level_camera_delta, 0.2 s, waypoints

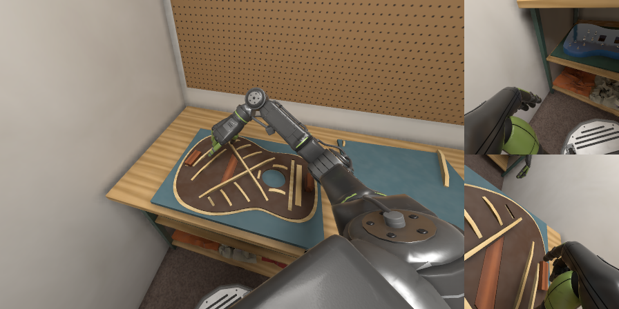R -40 457 481, -26 93 26, -74 -2 -67, 64, tips 15 -7 124, 15 100 125, 6 43 74, -10 40 66, -22 39 60. L -254 660 -76, 37 92 11, 59 -14 -80, 96, tips 15 12 123, 21 -106 124, 4 -106 125, -13 -107 122, -28 -104 102. Base. Head -29 46. Camera 1433, 0 72 70, 100 0 0

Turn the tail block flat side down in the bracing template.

R470500504510489509501t500500500i500500500m500500500r500500500l500500499 L500500500t500500500 B500500500 E501500
